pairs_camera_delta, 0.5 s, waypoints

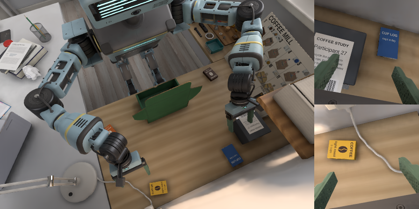R -89 296 650, 26 76 59, -91 39 -11, 103. L 365 88 705, 28 81 51, -91 39 -13, 88. Base. Camera 816, -6 -40 -91

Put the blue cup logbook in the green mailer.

R: position x=+84 y=+28 z=+14 rotation rx=+1.0 ry=+5.9 rz=+13.4 grip=-4 | L: position x=-28 y=+90 z=-2 rotation rx=-0.4 ry=-4.7 rz=-10.3 grip=-4
